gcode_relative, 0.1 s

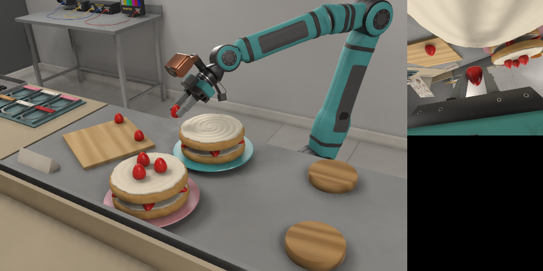R 430 -406 165, 61 -54 -58, 65 76 -1, 34. Camera 1494 57 699, -83 -30 -48, -31 95 -5

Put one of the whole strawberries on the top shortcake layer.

G91 G1 X-0.9 Y20.8 Z-6.8 A0.0 B0.0 C0.0 S32.3
